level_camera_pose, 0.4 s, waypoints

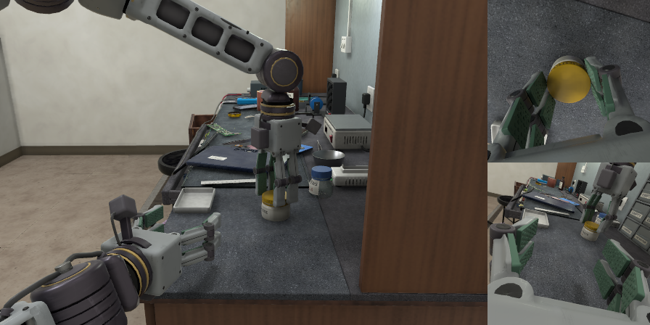R -93 283 561, 32 9 94, 95 0 -32, 84. L 59 301 749, -1 100 0, 48 1 -88, 52. Camera 356, 0 31 95, 100 2 0
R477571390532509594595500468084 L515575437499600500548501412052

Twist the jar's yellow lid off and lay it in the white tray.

L515574437499600501548501412042
